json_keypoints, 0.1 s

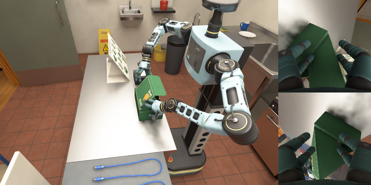R 385 -136 135, 24 54 -81, -85 -28 -44, 60, tips 19 -38 131, 19 38 131, -19 37 131, -19 -31 131. L 388 128 117, 50 -56 -66, 61 -32 73, 59, tips 18 38 131, 19 -37 131, -19 -33 130, -19 37 131. Base. Camera 541 775 834, -11 -74 -66, -99 13 2
{"right": {"points": [356.3, -200.0, 232.0, 419.4, -124.5, 152.6, 351.5, -147.0, 117.3], "thumb": [18.7, -37.9, 130.8], "index": [18.6, 38.1, 130.9], "middle": [-18.6, 37.3, 131.0], "ring": [-18.6, -30.5, 130.8]}, "left": {"points": [328.3, 195.6, 195.8, 411.7, 115.4, 145.2, 364.0, 140.4, 88.0], "thumb": [18.4, 37.7, 131.1], "index": [18.6, -37.1, 131.0], "middle": [-18.6, -33.3, 130.1], "ring": [-18.6, 37.1, 131.1]}, "base": [0.0, 0.0, 0.000]}

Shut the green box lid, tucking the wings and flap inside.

{"right": {"points": [364.0, -183.8, 292.6, 413.9, -131.3, 188.9, 336.1, -143.6, 176.0], "thumb": [18.7, -38.4, 130.7], "index": [18.6, 38.1, 131.4], "middle": [-18.6, 37.1, 131.0], "ring": [-18.6, -36.5, 130.8]}, "left": {"points": [328.6, 195.7, 194.1, 412.5, 115.6, 144.1, 364.9, 140.7, 86.3], "thumb": [18.4, 37.9, 131.1], "index": [18.6, -37.4, 131.1], "middle": [-18.6, -38.5, 131.2], "ring": [-18.6, 32.9, 130.7]}, "base": [0.1, -0.2, 0.000]}
